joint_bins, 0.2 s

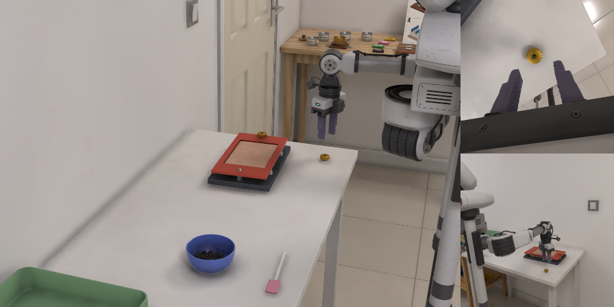R joints 113 100 -85 118 100 -90 30, 494 -340 89, -1 0 -100, -41 -91 1, 44. Torso joints 566. Base. Camera 182 1476 825, 30 -86 -41, -95 -33 0

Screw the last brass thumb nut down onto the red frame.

127 120 117 133 116 134 132 102 128 128 128 128
